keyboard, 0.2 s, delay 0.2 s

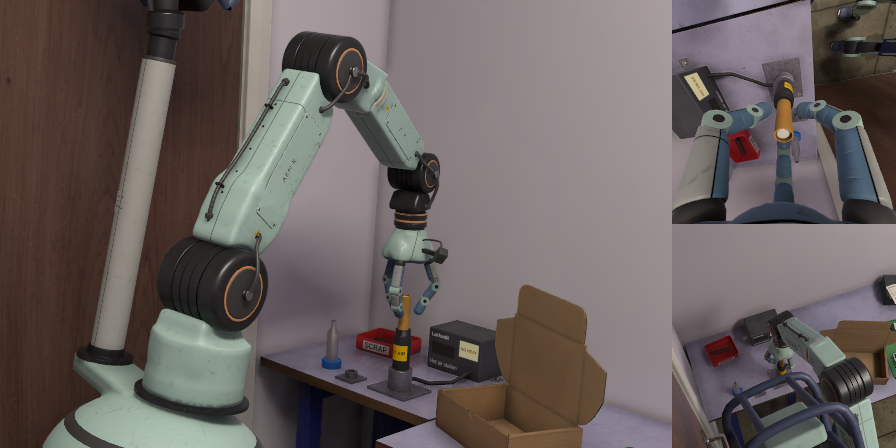R 154 471 1837, 1 100 0, -100 1 -9, 34, tips 0 -25 146, 21 12 147, -22 12 147. Base. Camera 633, 1 17 98, 100 -6 0

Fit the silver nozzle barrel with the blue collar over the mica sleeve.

> a9 r22 w10
